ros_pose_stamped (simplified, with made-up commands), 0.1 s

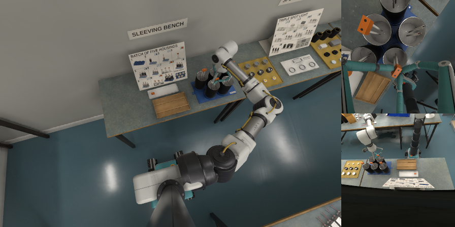R 545 -480 195, -9 -1 -100, -99 -7 9, 17, tips 0 -18 162, 8 10 164, -9 10 164. Base. Camera 35 -25 1159, 35 -8 -93, -24 -97 0
pose: {position: {x: 0.5455, y: -0.4802, z: 0.1950}, orientation: {x: 0.731, y: -0.682, z: -0.029, w: 0.032}}
gripper: {position: 0.0167}
thumb: {thumb_x: 0.0000, thumb_y: -0.0177, thumb_z: 0.1618}
index: {index_x: 0.0080, index_y: 0.0102, index_z: 0.1642}
middle: {middle_x: -0.0089, middle_y: 0.0104, middle_z: 0.1637}
base: {forward: 0.0000, left: 0.0000, turn_left: 0.000}

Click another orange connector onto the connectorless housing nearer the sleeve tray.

pose: {position: {x: 0.5458, y: -0.4802, z: 0.1950}, orientation: {x: 0.731, y: -0.682, z: -0.029, w: 0.032}}
gripper: {position: 0.0214}
thumb: {thumb_x: 0.0000, thumb_y: -0.0187, thumb_z: 0.1647}
index: {index_x: 0.0140, index_y: 0.0112, index_z: 0.1662}
middle: {middle_x: -0.0139, middle_y: 0.0114, middle_z: 0.1657}
base: {forward: -0.0001, left: -0.0001, turn_left: 0.000}
